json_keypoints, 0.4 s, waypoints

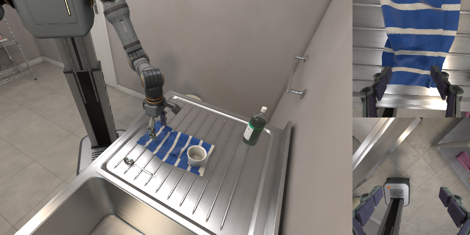R 642 -216 200, 0 0 -100, 0 -100 0, 106. L 525 333 46, 6 6 -100, 77 -64 1, 78. Camera 1059 226 601, -71 24 -67, 28 96 5
{"right": {"points": [642.1, -216.0, 320.3, 641.7, -153.1, 200.2, 641.8, -279.1, 200.4]}, "left": {"points": [517.3, 325.7, 165.9, 562.5, 301.8, 46.7, 487.0, 365.1, 46.1]}}

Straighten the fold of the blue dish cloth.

{"right": {"points": [641.8, -216.0, 320.4, 641.7, -153.1, 200.4, 641.7, -279.0, 200.4]}, "left": {"points": [500.9, 290.4, 160.4, 540.3, 265.5, 41.0, 479.7, 332.4, 41.1]}}
